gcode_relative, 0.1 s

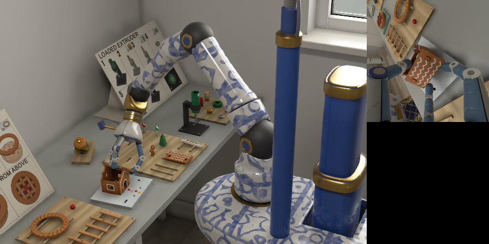R 508 45 54, -8 66 -75, 11 -74 -66, 65, tips 0 -46 146, 31 22 145, -30 21 145. Base. Camera -475 1357 1085, 44 -76 -48, -88 -48 -4

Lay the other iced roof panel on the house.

G91 G1 X0.0 Y0.0 Z0.0 A0.0 B0.0 C0.0 S79.0
M100 (thumb) 0.0 1.4 -0.2
M100 (middle) -1.6 -0.4 0.0
